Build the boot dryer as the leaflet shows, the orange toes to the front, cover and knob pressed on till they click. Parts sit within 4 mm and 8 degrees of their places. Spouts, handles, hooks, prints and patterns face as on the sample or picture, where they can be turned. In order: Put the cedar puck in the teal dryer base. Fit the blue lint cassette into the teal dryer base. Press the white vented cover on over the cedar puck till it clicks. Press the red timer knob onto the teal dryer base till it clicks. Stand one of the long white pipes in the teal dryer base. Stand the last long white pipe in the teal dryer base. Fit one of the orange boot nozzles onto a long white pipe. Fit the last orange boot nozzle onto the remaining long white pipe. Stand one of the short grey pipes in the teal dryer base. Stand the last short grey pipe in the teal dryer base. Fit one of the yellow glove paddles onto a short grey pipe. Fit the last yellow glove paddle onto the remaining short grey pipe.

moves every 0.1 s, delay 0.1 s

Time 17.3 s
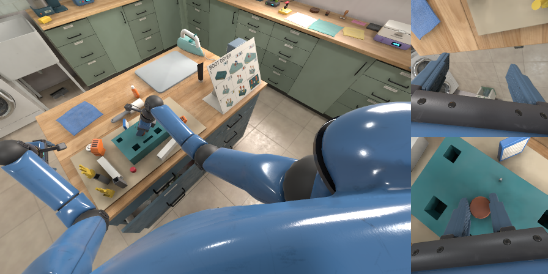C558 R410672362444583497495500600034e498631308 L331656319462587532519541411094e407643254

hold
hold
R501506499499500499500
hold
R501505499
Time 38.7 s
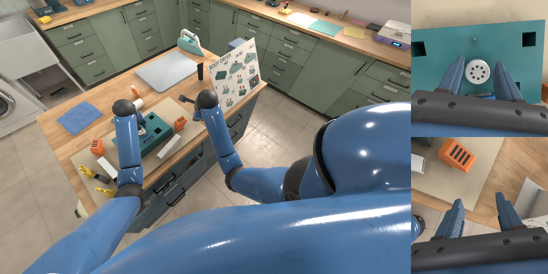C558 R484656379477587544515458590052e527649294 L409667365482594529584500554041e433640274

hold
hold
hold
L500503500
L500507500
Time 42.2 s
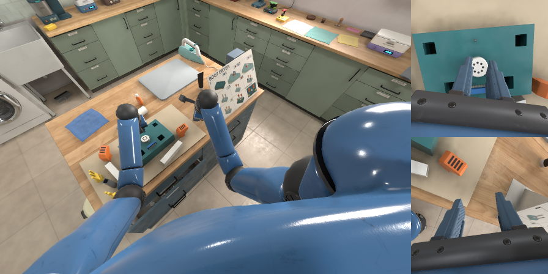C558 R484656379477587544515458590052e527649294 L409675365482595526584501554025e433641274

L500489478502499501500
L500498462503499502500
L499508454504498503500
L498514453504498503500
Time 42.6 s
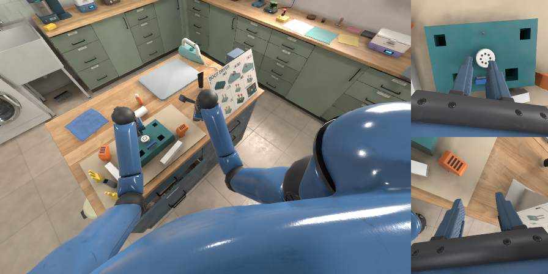C558 R484656379477587544515458590052e527649293 L409671356480594528583501555027e434645266

L499518454504498502500
L499520456504498503500
L499522457504498503500
R500500500 L498524458504498503500
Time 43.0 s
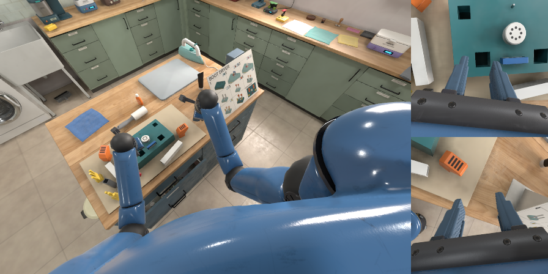C558 R484656380477587544515458590052e527649294 L408678336475591534582500558037e438654243

L498526461504498503500
L497527467504498503500
L497525478503498502500
L498520490
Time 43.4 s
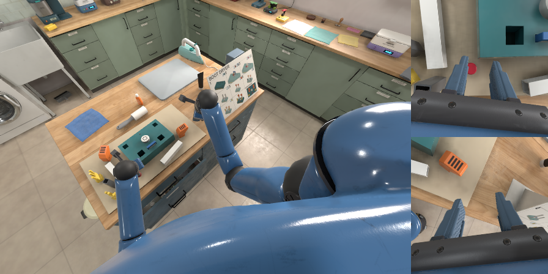C558 R484656380477587544515458590052e527649294 L407690319470587539580500560037e443655220

L499511497
hold
hold
hold
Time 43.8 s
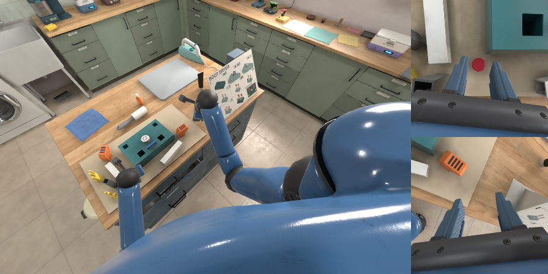C558 R484656379477587544515458590052e527649294 L407695316469587540579500561037e444655215

L499505501
L498512503
L498516504
L498516504
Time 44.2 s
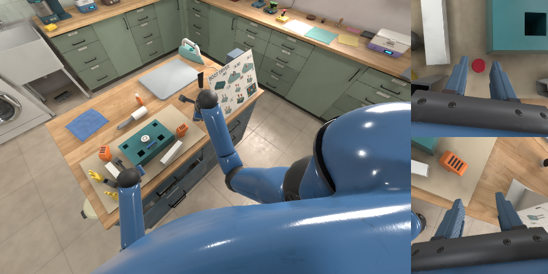C558 R484656380477587544515458590052e527649294 L406698317469587539579500561037e444655216

L498513503
L498509501
L499505500
hold
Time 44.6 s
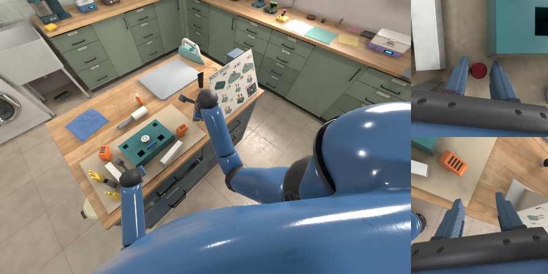C558 R484656379477587544515458590052e527649294 L405704318469587539579500561037e444655217

hold
L500499500500500500463
hold
hold
hold
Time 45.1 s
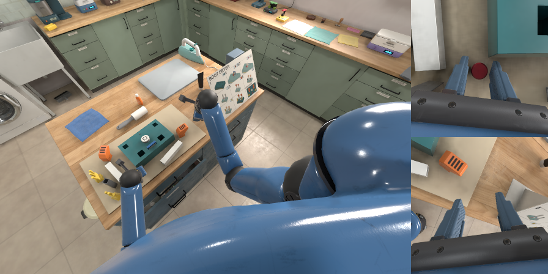C558 R484656379477587544515458590052e527649294 L405704318469587539579500561037e444655217

hold
hold
hold
hold
L501490500
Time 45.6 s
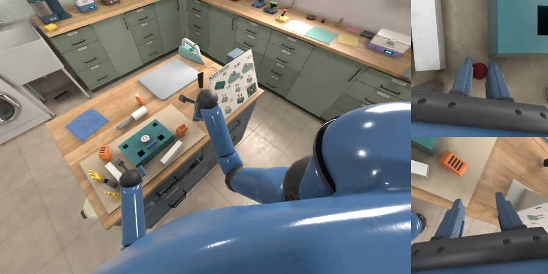C558 R484656379477587544515458590052e527649294 L405704318469587539579500561025e444655217

L501478500
L502466500
L503459504500501500500
L503463519
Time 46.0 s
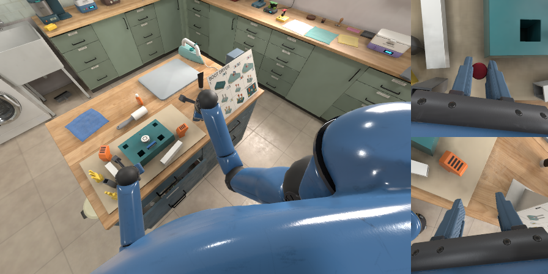C558 R484656379477587544515458590052e527649294 L406693318470587540579500561025e443655218

L502472535500502500500
L499482545
L497489548500502500500
L495493549500502500500
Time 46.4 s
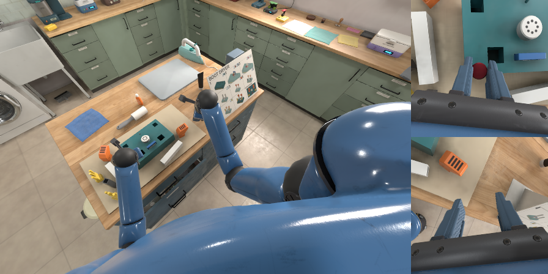C558 R484656379477587544515458590052e527649294 L406682334470587540581500559025e440655233

L494495549501502500500
L493496548501502500500
L492499548500502500500
L492503547500502500500
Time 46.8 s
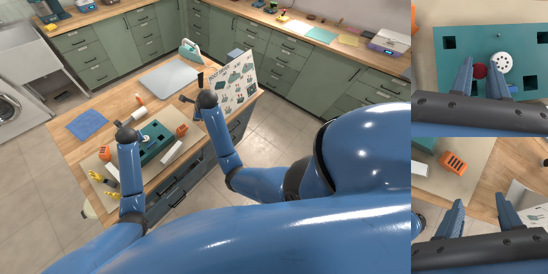C558 R484656379477587544515458590052e527649294 L403680356472587541583500556025e436651253

L492506544501502500500
L494509532
L496510518
L498507507
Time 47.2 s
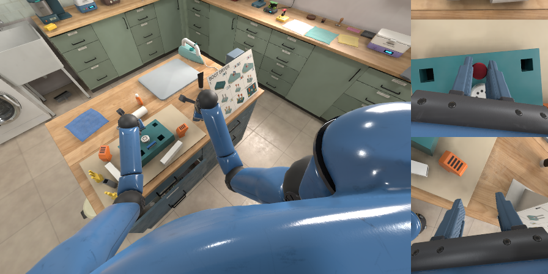C558 R484656379477587544515458590052e527649293 L400683372473587542584500555025e433643269

hold
hold
hold
hold
